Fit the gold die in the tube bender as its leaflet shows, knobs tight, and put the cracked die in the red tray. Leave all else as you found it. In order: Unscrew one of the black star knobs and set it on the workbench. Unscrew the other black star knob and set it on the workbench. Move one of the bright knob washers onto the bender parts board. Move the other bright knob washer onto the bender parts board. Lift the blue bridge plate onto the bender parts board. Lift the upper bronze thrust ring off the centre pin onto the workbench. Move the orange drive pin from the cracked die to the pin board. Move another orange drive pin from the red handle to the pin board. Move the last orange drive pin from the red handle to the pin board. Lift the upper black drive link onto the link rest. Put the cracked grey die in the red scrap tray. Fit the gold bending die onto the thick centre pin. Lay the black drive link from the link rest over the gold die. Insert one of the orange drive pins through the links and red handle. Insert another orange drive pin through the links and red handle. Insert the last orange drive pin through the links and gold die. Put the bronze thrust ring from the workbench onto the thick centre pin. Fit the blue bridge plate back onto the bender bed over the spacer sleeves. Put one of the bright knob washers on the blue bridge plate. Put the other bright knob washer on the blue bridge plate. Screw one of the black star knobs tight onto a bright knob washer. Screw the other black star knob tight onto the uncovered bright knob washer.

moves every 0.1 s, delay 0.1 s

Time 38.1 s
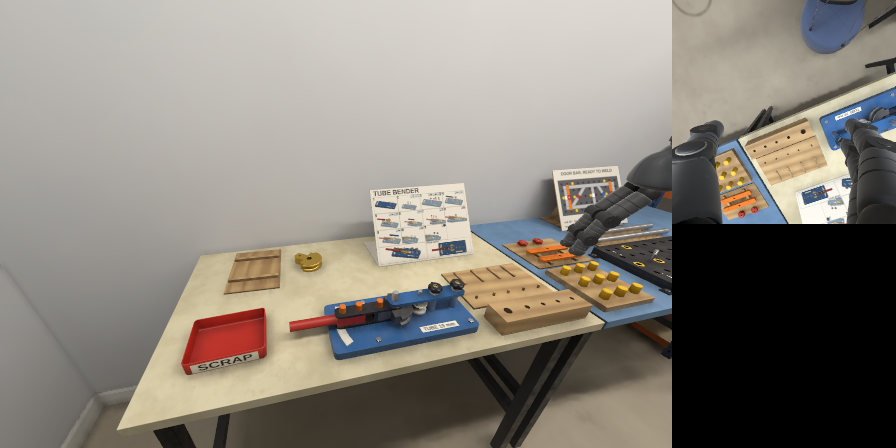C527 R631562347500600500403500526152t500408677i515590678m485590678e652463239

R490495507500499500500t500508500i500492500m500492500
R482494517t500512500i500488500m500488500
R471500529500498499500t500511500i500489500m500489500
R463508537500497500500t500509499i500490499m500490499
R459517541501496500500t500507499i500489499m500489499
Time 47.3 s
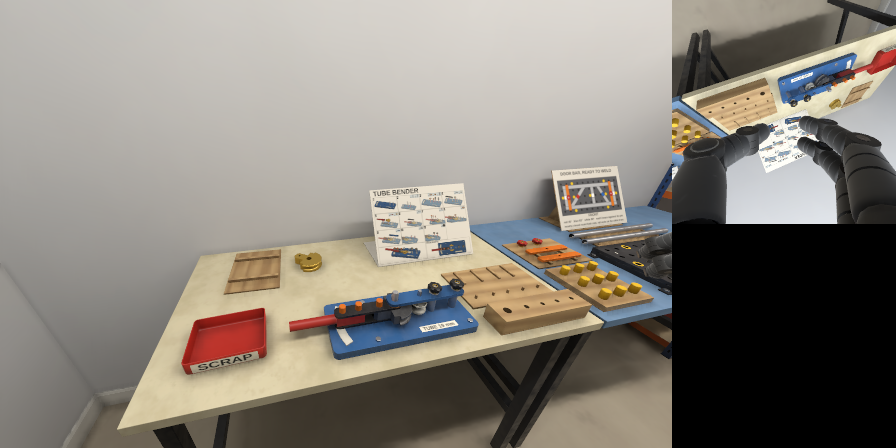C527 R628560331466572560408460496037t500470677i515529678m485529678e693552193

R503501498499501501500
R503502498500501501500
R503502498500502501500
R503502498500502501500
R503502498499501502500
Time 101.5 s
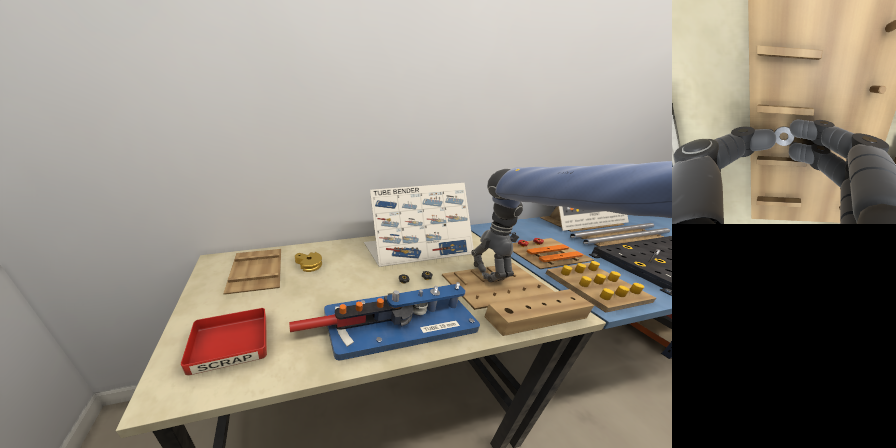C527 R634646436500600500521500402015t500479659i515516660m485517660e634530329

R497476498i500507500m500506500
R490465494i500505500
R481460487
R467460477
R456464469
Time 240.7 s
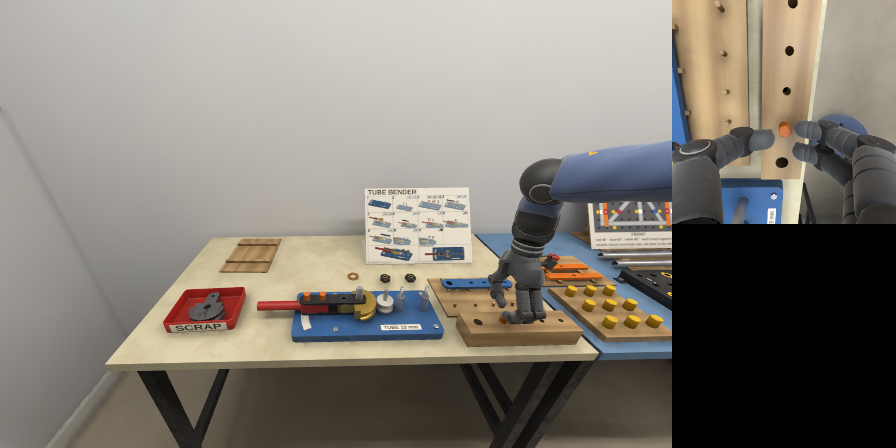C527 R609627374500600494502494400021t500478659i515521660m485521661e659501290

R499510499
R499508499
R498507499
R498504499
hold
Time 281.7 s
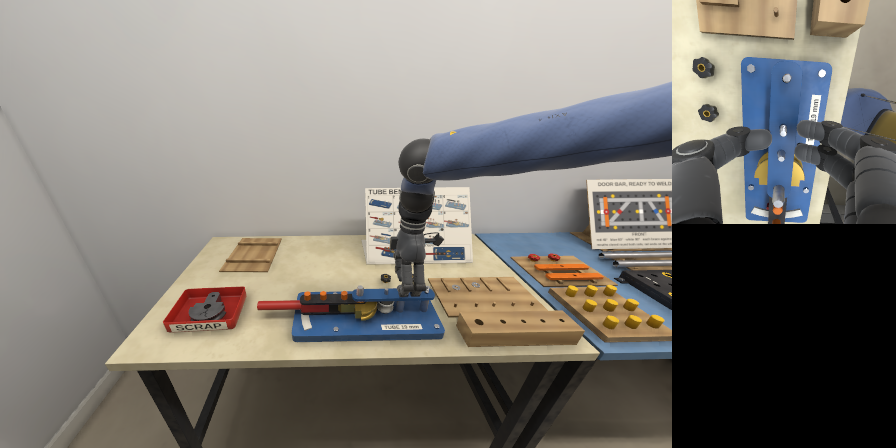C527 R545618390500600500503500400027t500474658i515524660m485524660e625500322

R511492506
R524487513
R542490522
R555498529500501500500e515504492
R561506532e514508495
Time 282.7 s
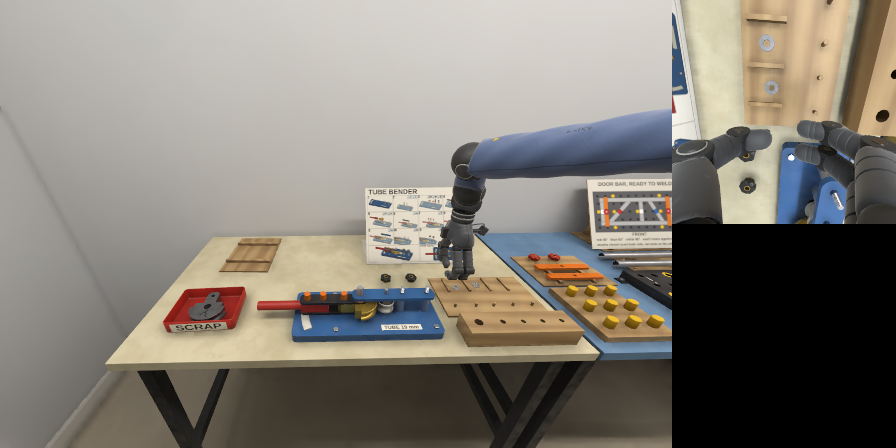C527 R589625414499600499502499400027t500474658i515524660m485524660e635506319

R524533512
R509525505
R501513501
hold
hold
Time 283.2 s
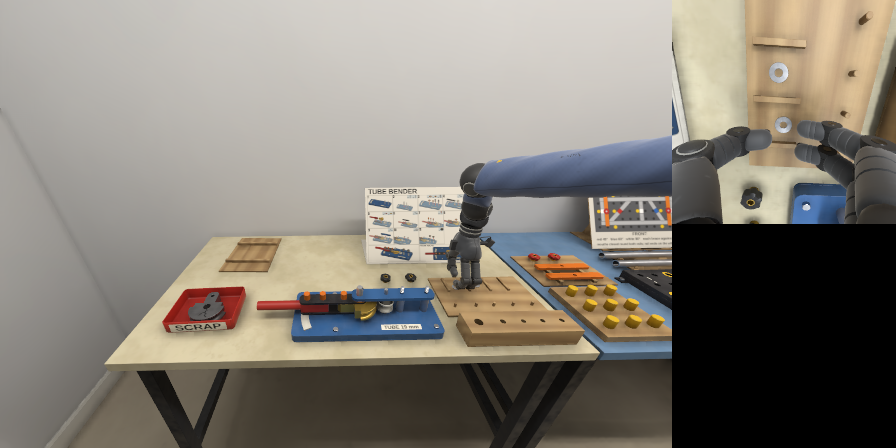C527 R599638419499600499502499400027t500474658i515524660m485524660e637515322

hold
hold
R501505500
R502510500
R501512499
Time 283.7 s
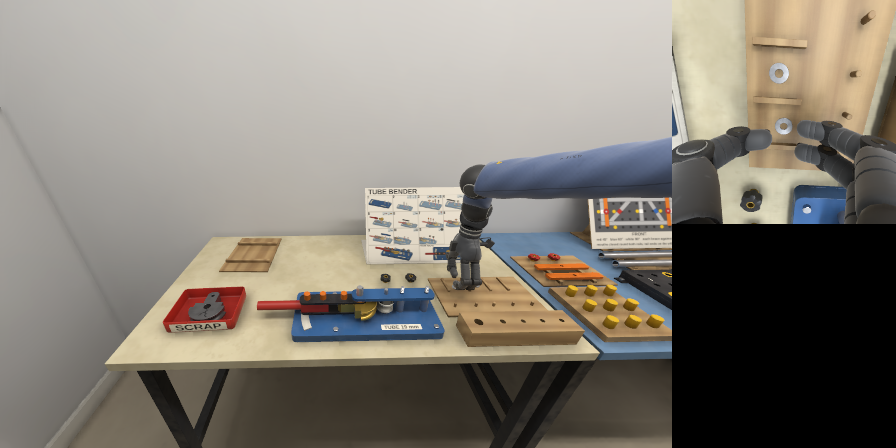C527 R599640419499600500502500400027t500474658i515524660m485524660e637516322

R500510499
R499509499
R499508499
R498505499
hold
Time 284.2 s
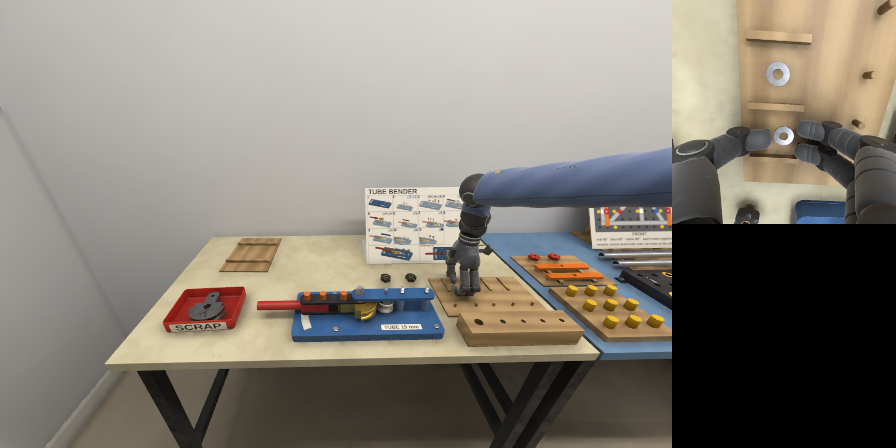C527 R600645419499600500502500400027t500474658i515524660m485524660e638519323

hold
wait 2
R499500499t500505500i500495500m500495500
hold
hold
Rt500503500i500496500m500496500
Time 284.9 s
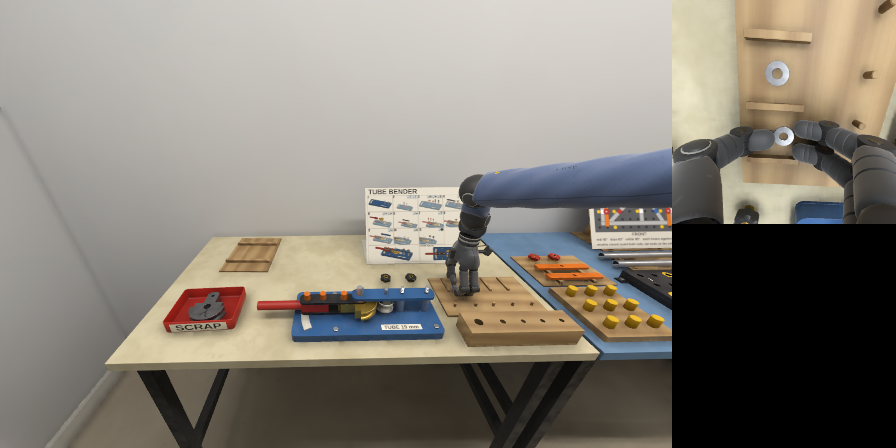C527 R599646419499600500502500400019t500479658i515520660m485520660e638520323

Ri500496500m500496500
Rt500503500i500496500m500496500
Rt500499500i500500501m500501500
Rt500501499i500499499m500499499
Rt500502498i500498499m500498499
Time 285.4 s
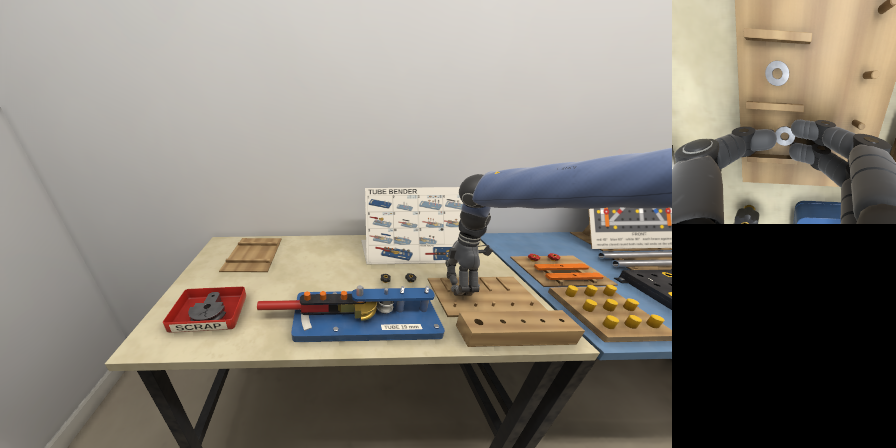C527 R599645419499600500502500400015t500480658i515517660m485518660e638520323

R500499499
R499491499t500503499i500497499m500497499
R498481499
R491465496e494481497
R482455490
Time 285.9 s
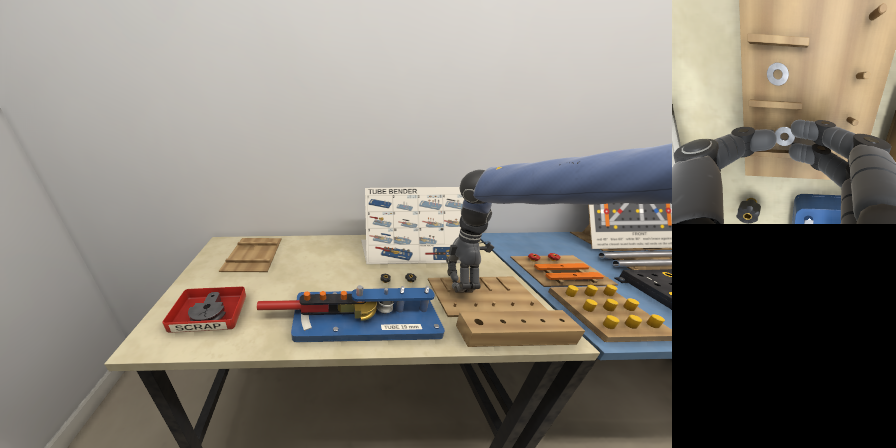C527 R599641418499600500502500400015t500480658i515517660m485517660e638518322

R468452484
R457458477
R449466474
R445473471e487482500
R442478470
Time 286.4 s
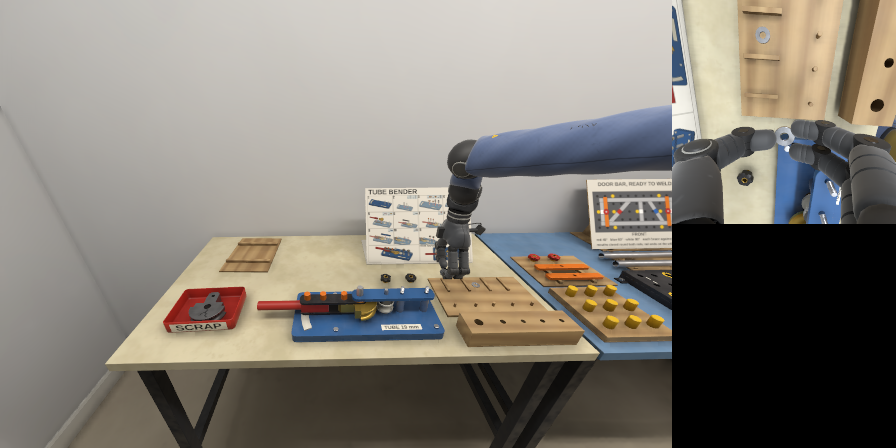C527 R580620408500600501502501400015t500480658i515517660m485517660e635505318

R441483469
R441489469
R443495471
R454504477
R468511483e489505511
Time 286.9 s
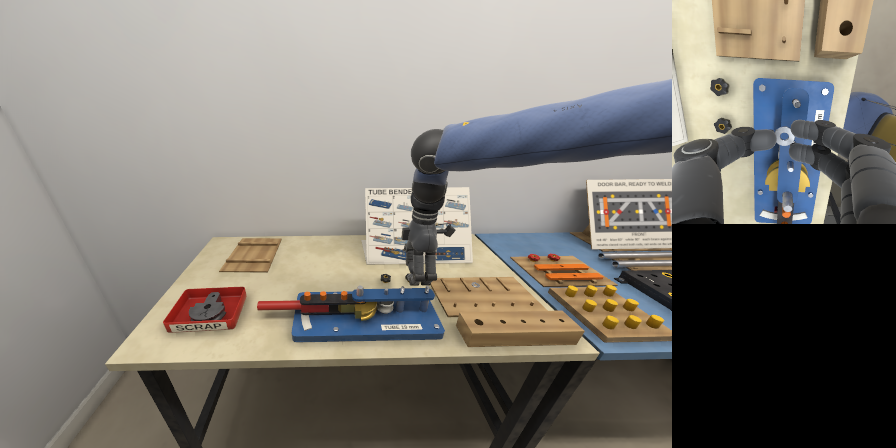C527 R551614393500600501502501400015t500480658i515517660m485517660e628498320

R483510491e495506507
R493505496
R498502499
hold
hold
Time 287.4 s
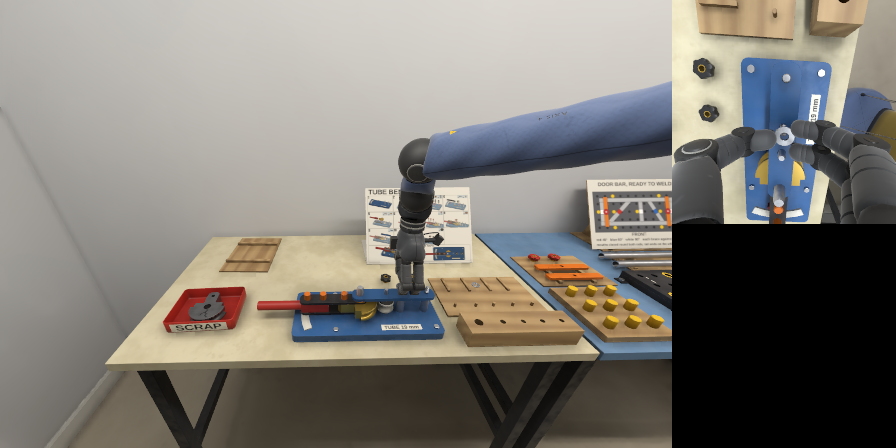C527 R545618390500600500502500400015t500480658i515517660m485517660e625500322

hold
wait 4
R499501500
R498503500
R498504500
R499504500
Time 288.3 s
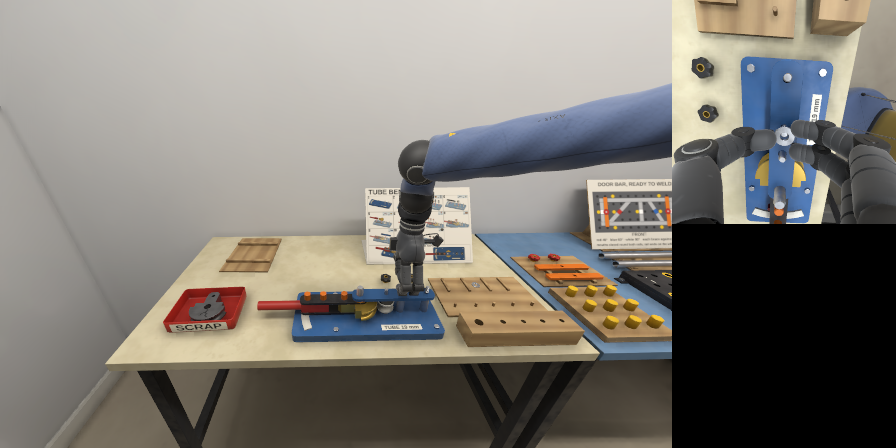C527 R545619390500600500502500400015t500480658i515517660m485517660e625501323

R499505499
R499505499
R499504499
R499504499
R499504499
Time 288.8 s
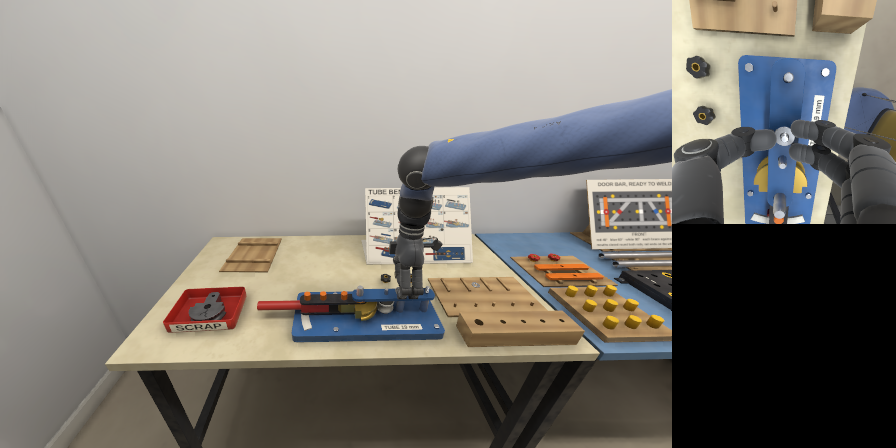C527 R545622390500600500502500400015t500480658i515517660m485517660e625502324

R499505499
R498505499
R498505499
R499503500
R499501500
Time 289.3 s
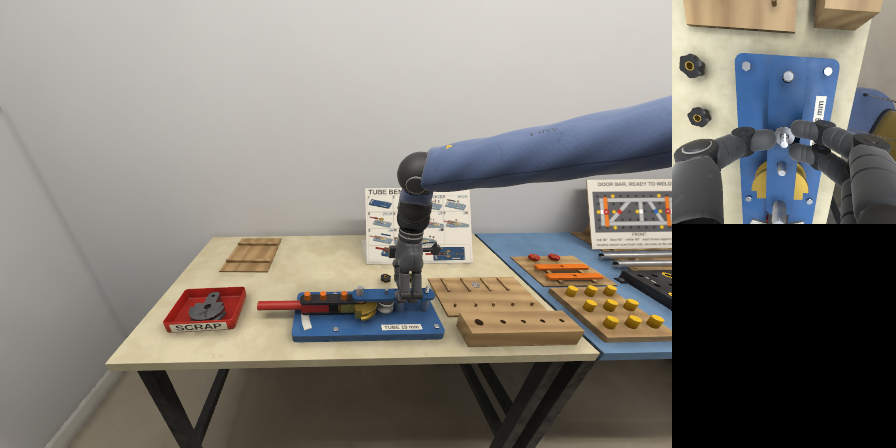C527 R545626390500600500502500400015t500480658i515517660m485517660e626504325

R499499499
hold
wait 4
R499498500i500498500m500498500
Rt500501500i500499500m500499500
R498497499t500499500i500501500m500501500
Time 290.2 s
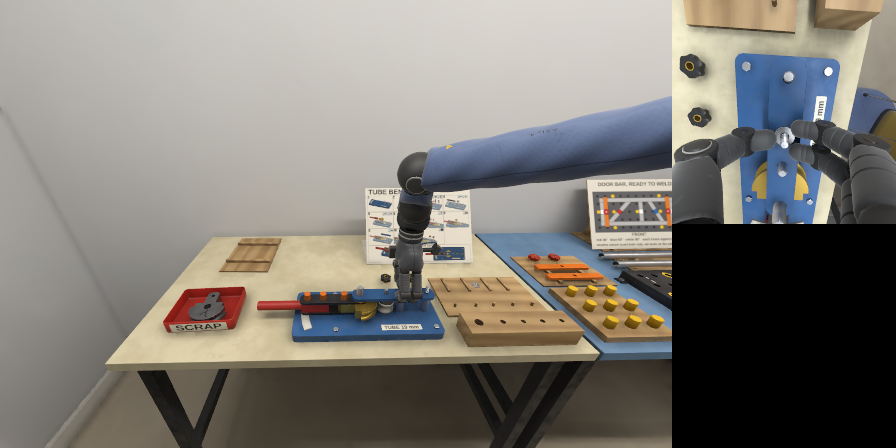C527 R545625390500600500502500400015t500480658i515517660m485517660e626504325

R498496499t500497500i500503500m500503500
R499489499t500496500i500504500m500504500
R499482499t500496500i500505500m500505500
R499478499i500504500m500504500
R501478500i500503500
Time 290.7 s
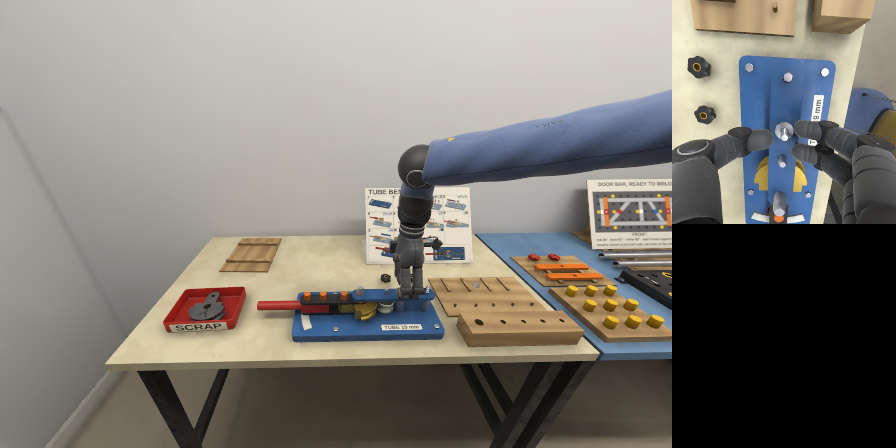C527 R545620390500600500502500400023t500476659i515521660m485522660e626502324

R513481506
R528486512
R547493520e515499489
R560499526
R565503528
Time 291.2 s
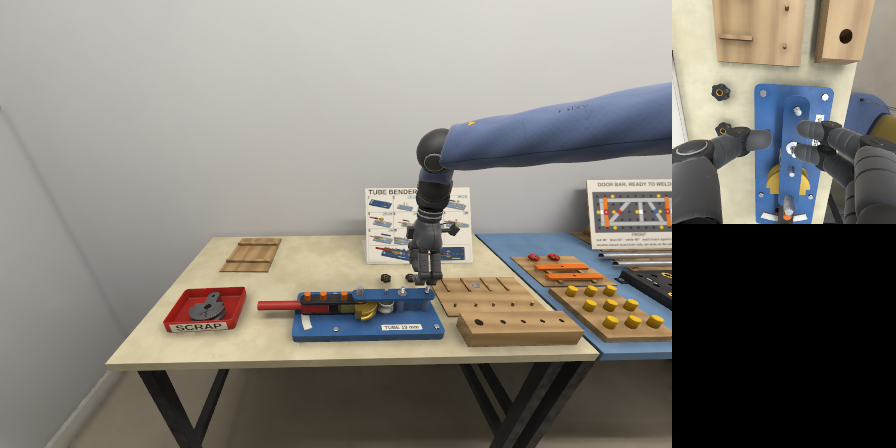C527 R560614397499600500502500400026t500475658i515524660m485523660e630499319

R565508528
R564511528e512513498
R563515528e508513501
R562519527
R561524526
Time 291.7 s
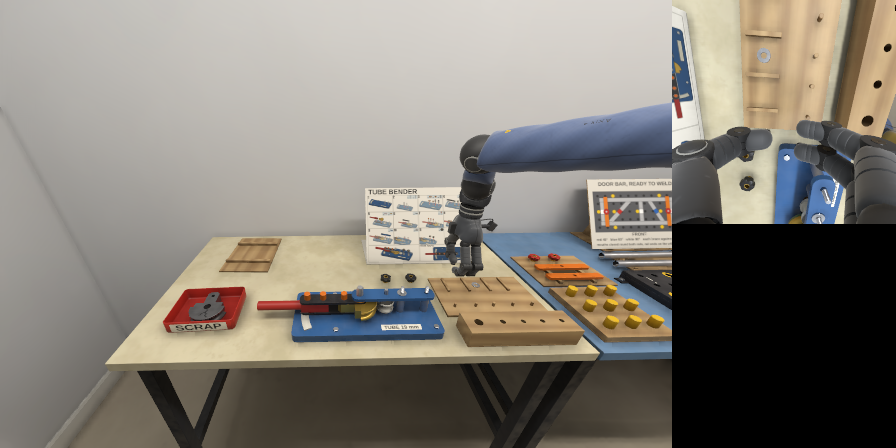C527 R594620412499600499502499400026t500475658i515524660m485523660e638504315

R555530523
R545533519
R528531512
R512524506
R502512501
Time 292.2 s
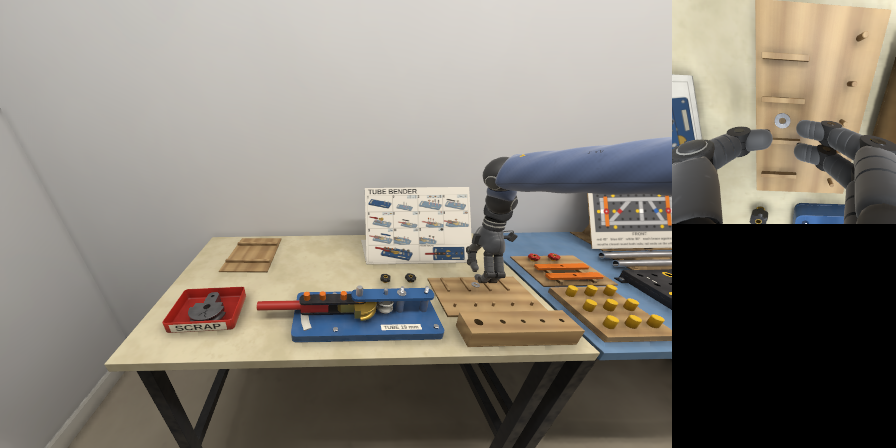C527 R617636422499600499502499400026t500475658i515524660m485523660e640515319

R499503499
R498498499500499499500
hold
hold
hold
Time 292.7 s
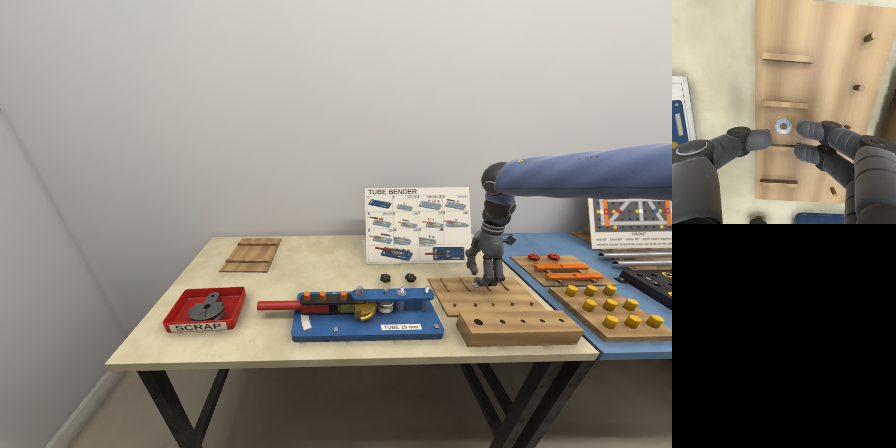C527 R617638422500600499503499400026t500475658i515524660m485523660e640517320

hold
R499505499501501500500
R499510500
R500512499
R499510500
R498510499
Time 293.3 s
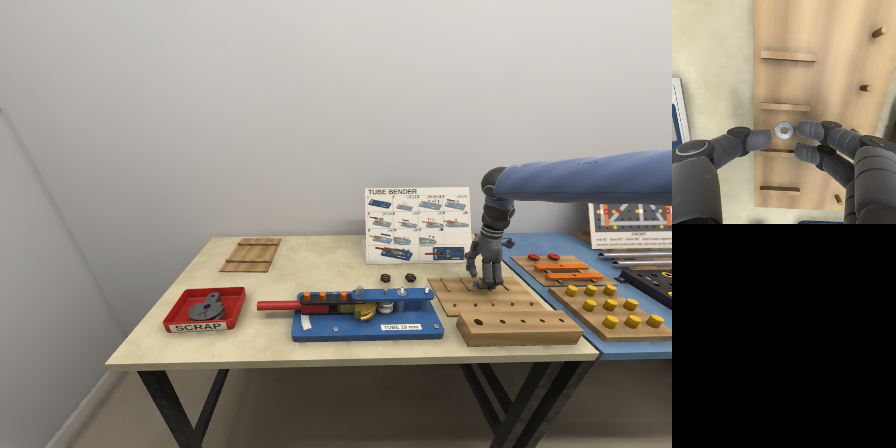C527 R618642422500600500502500400026t500475658i515524660m485523660e641520320

R498509499
R499505499
hold
hold
hold
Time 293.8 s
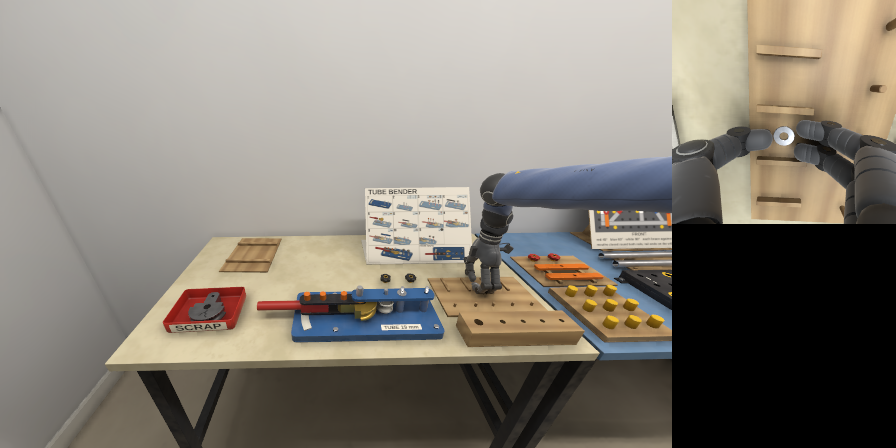C527 R618646422500600500502500400026t500475658i515523660m485523660e642522321

hold
Rt500506500i500495500m500495500
R499500499
hold
Rt500503500i500495500m500495500
hold
Rt500498500i500501500m500500501
Rt500500499i500499499m500499499
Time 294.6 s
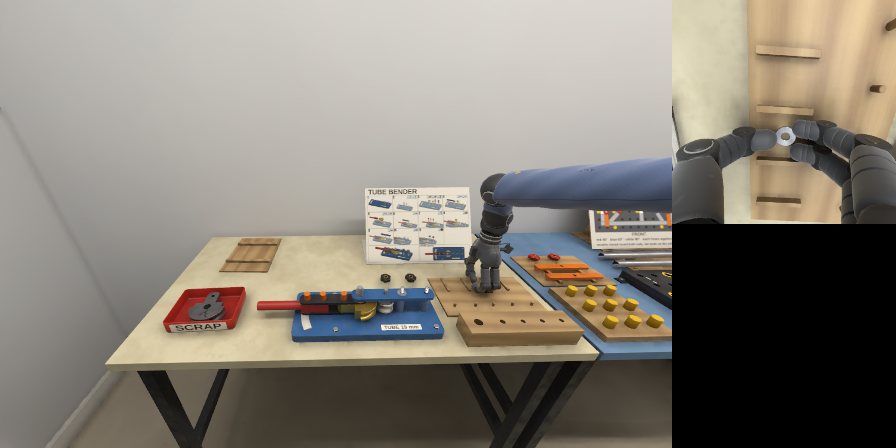C527 R618646422500600500502500400015t500480659i515518660m485518660e642522321

Rt500502498i500498499m500498499
Rt500503499i500497499m500497499
R499498499
R499491499
R498480498
R490465495i500497499
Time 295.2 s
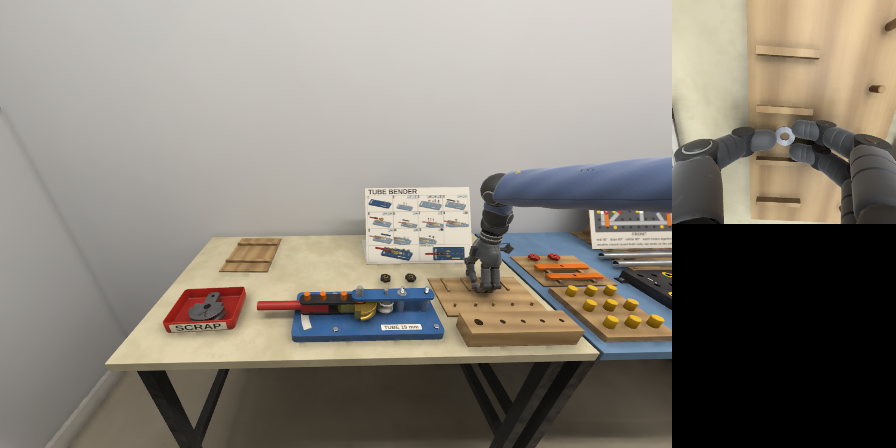C527 R618645422500600500502500400015t500480658i515518660m485517660e642522320

R480455489
R466454481
R455460474
R448468470
R445474469
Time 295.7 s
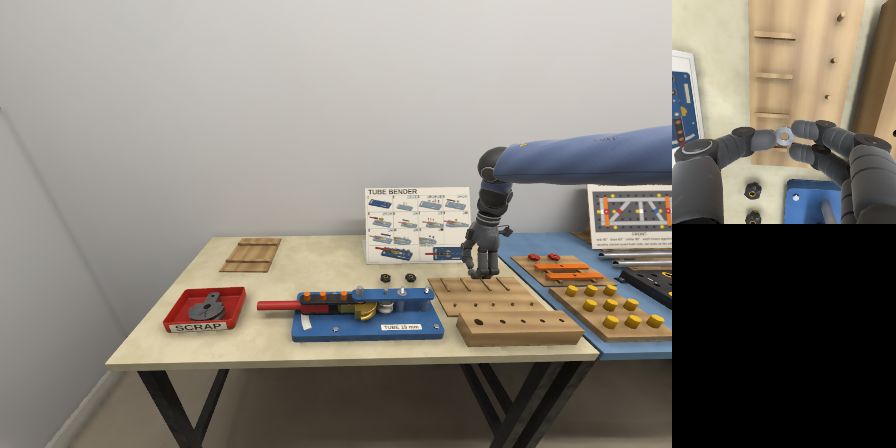C527 R605625415500600501502501400015t500480659i515517660m485517660e642510315

R442480468
R441484467e492489501
R441489466e487485502
R444494468e482480503
R454501474e485488505
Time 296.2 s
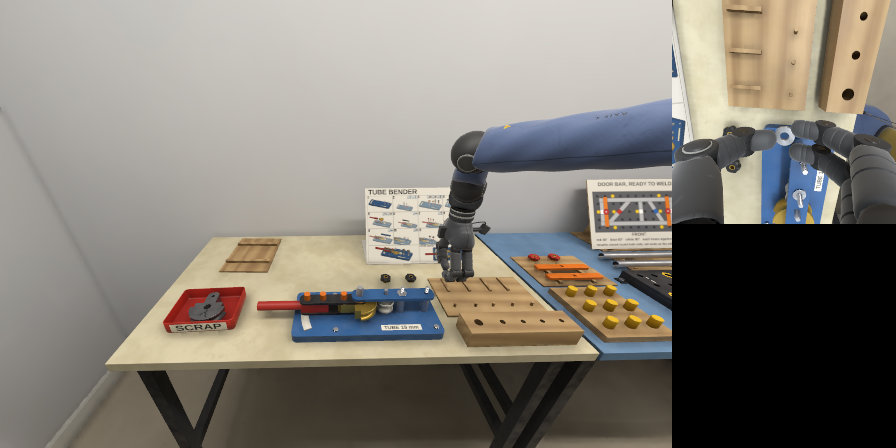C527 R576615398501600501502501400015t500480659i515517660m485517660e639501313

R468507481e491499507
R483509490
R493506497
R498502499
hold
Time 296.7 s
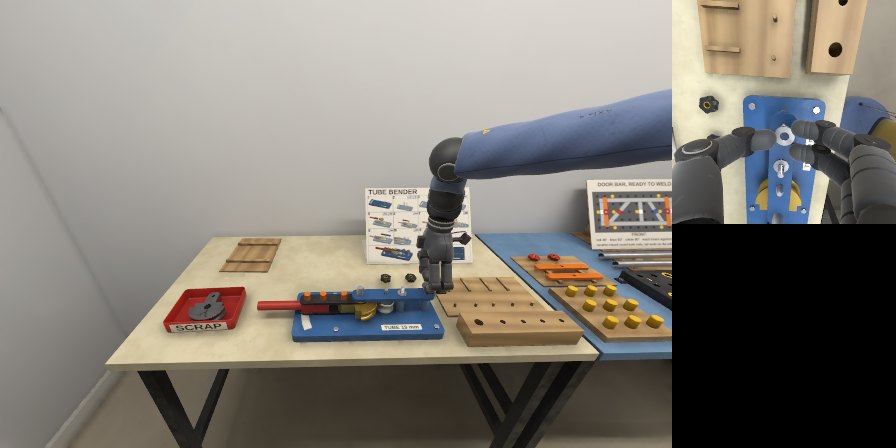C527 R563618390500600500502500400015t500480659i515517660m485517660e634498315

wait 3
Rt500504498
hold
hold
R499499500
R499501501
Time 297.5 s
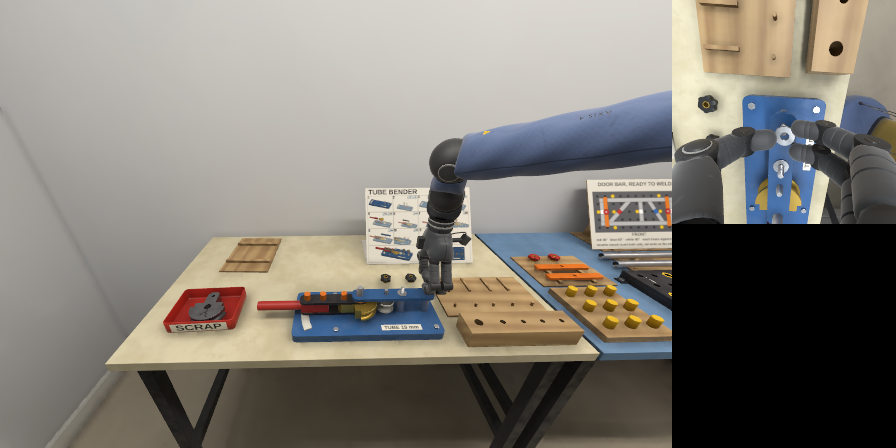C527 R563618390500600500502500400015t500480659i515517660m485517660e635498315

R498503501
R498504500
R499504499
R499504499
R499505499
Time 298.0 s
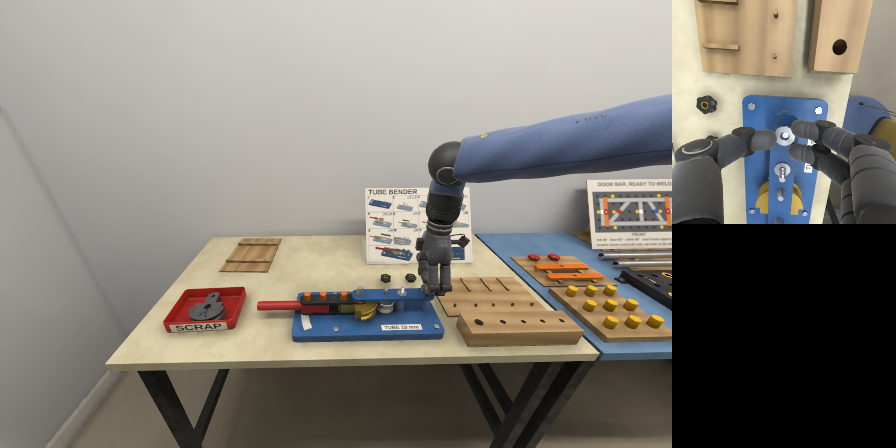C527 R562620391500600500502500400015t500480659i515517660m485517660e634500316

R499505499
R499505499
R499504499
R499504499
R499504500
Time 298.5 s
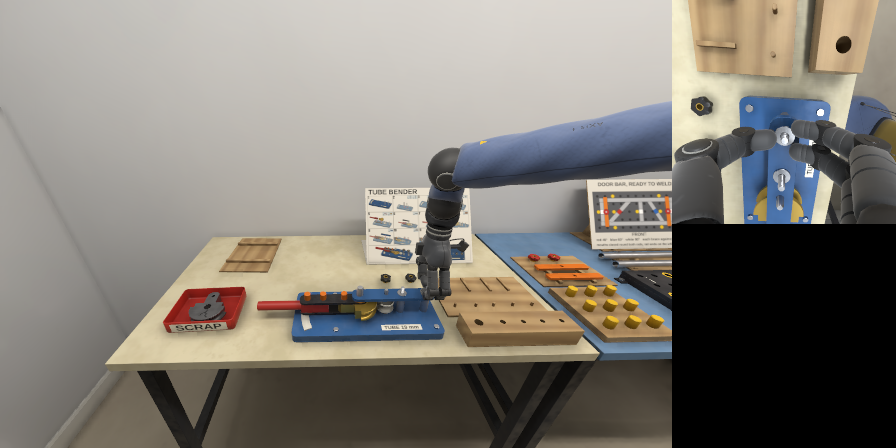C527 R563624390500600500502500400015t500480659i515517660m485517660e635502316

R498505500
R498504499
R499501499
R499499499
hold
hold
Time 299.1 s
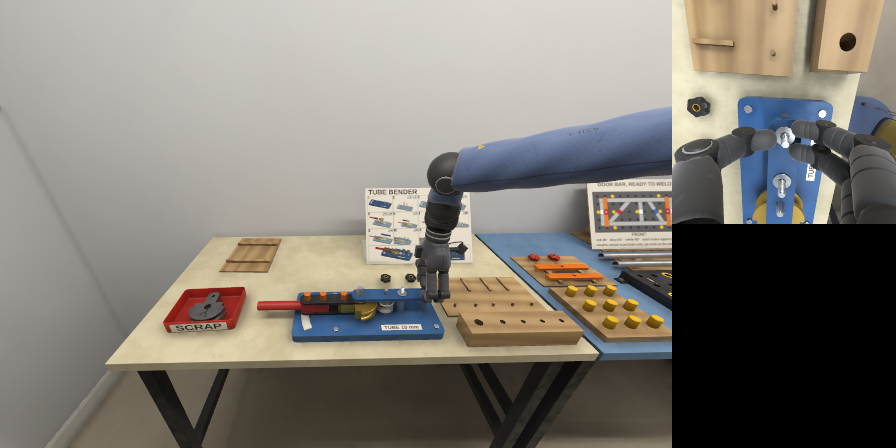C527 R562626391500600500502500400015t500480658i515518660m485517660e635503317

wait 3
R499498499t500503498i500498499
Rt500501500i500499500m500499500
R499497499t500499500i500501500m500501500
R499496500t500497500i500503500m500503500
R499489500t500496500i500504500m500504500
R498482499i500504500m500504500
R498477499
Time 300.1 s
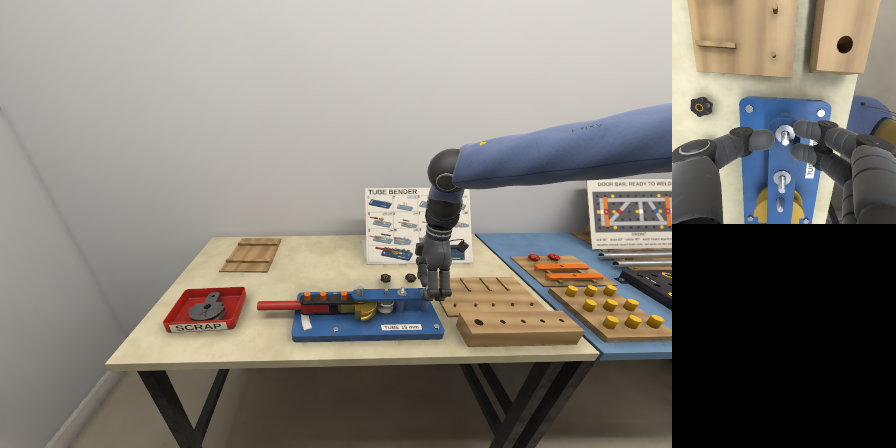C527 R563623391500600500502500400021t500477659i515521660m485520660e635502316

R498475501
R494470510
R487466520
R479472535e466488517
R475484543e459495525
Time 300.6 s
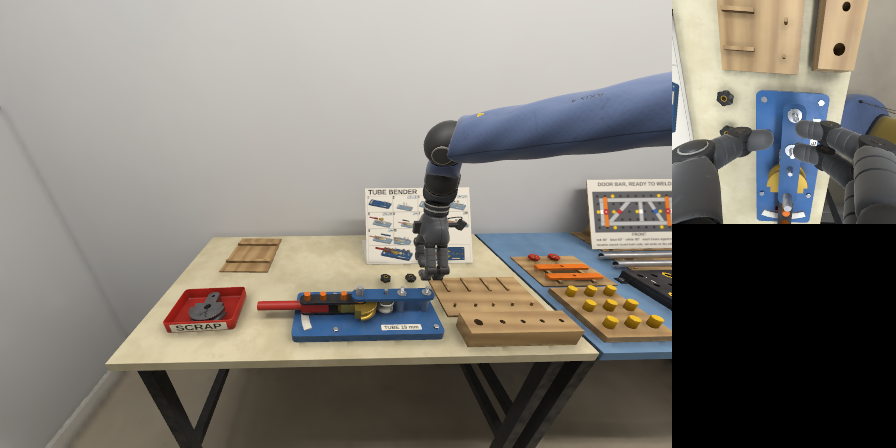C527 R559608397499600500502500400023t500476658i515522660m485522660e631496316

R479499536500500500500
R487508522
R495507509
hold
hold
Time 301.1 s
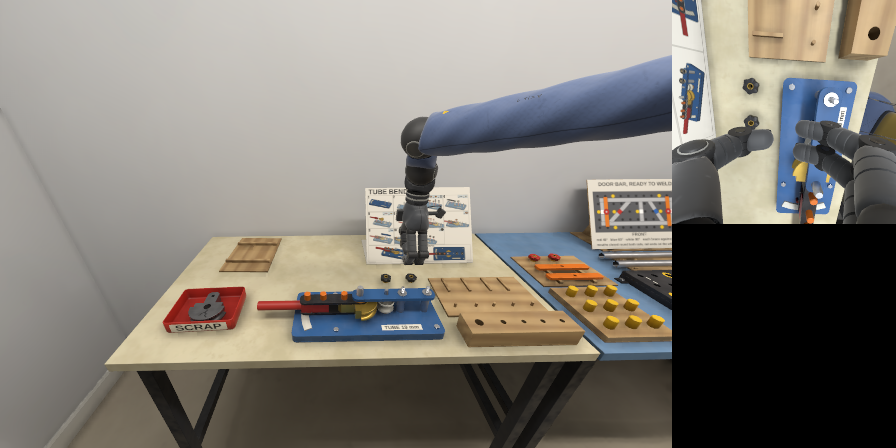C527 R552609410499600499502499400024t500476658i515522660m485522660e617496324

hold
hold
hold
Rt500497503i500503503m500503503
Rt500487512i500517513m500517513
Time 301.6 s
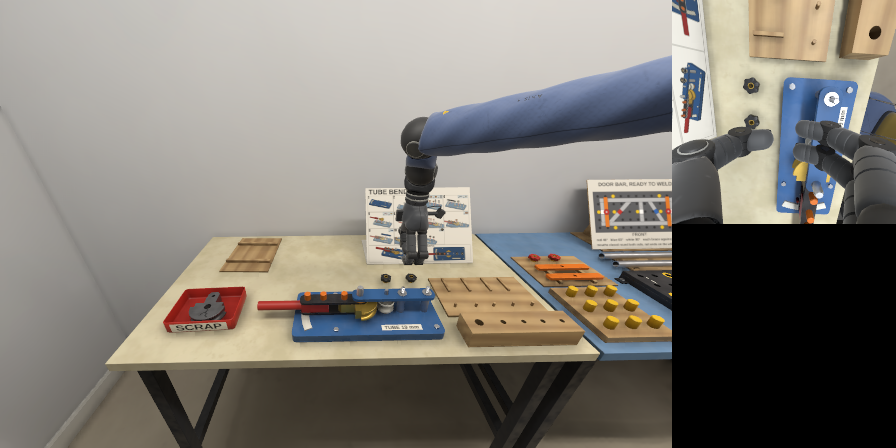C527 R552609410499600500502500400024t500476659i515522660m485522660e617496325

Rt500462520i500542520m500542520
Rt500445516i500555515m500555515
Rt500450506i500549505m500549505
Rt500470498
Rt500485497i500513498m500514498
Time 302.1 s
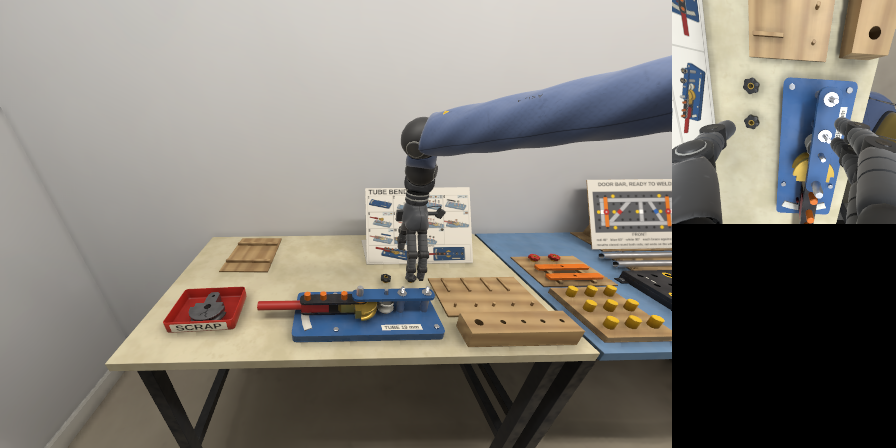C527 R552609410499600500502500400142t500417679i515583680m485582680e617496325

hold
Ri500502499m500502499
Rt500501500i500500499m500499500
R498496502500498500500t500509500i500491500m500490500
R496493505500495500500t500512500i500488500m500488500
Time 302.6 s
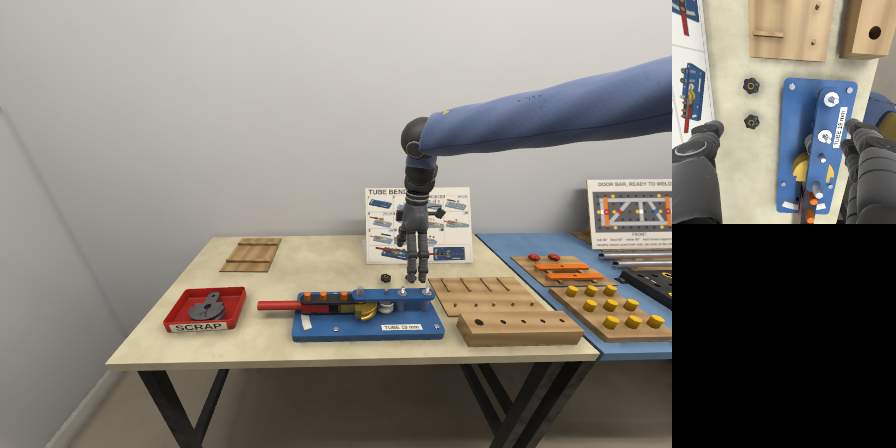C527 R552609410499600500502500400152t500409677i515589678m485590679e617496325

R492495512500489500500t500511499i500489499m500490499
R488501518500483499500t500508499i500490499m500491499
R485510524500479499500t500506500i500489500m500490500
R483518527501476500500t500506500i500488500m500489500
R484525526501476500500t500506500i500487500m500489500
